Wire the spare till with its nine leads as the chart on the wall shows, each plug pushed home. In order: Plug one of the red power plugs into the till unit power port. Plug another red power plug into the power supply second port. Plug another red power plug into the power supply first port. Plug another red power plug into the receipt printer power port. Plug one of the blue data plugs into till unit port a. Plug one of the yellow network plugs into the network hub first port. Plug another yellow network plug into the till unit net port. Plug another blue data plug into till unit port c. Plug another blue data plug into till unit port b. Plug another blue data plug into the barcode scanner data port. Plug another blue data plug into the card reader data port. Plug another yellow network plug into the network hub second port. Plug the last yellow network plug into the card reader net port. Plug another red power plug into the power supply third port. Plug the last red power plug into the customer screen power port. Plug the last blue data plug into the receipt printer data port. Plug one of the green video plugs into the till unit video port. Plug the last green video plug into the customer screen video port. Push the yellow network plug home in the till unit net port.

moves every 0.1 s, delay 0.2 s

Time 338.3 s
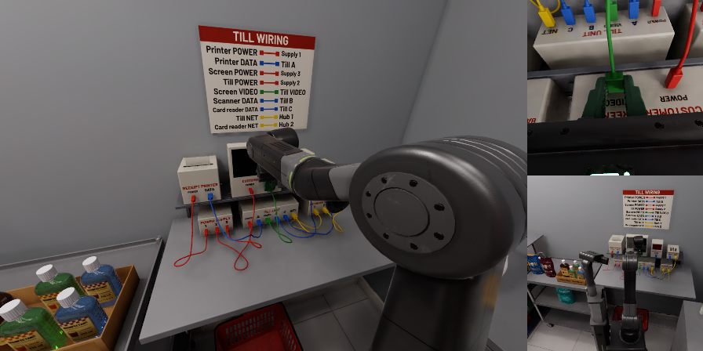C524 R504580399486587547404500472020e537520283 E560524

hold
R501499499
hold
hold
hold
R501499499500500500511
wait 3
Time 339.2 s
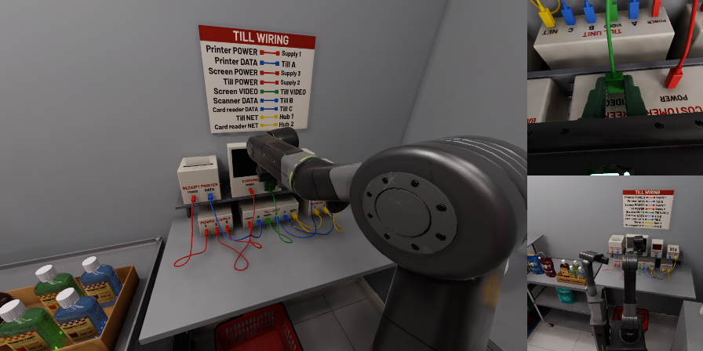C524 R504580399486587547404500472020e537520283 E560524

hold
hold
R502498497
R504490489502500501500
R510484479
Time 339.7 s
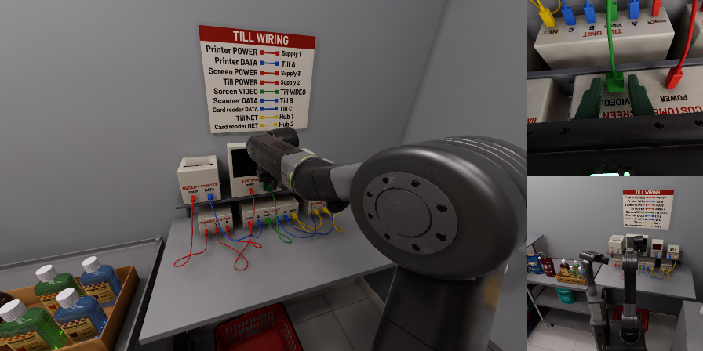C524 R504580398486587547404500472031e537520282 E560524

R523487469
R535496465
R542509467
R545521473
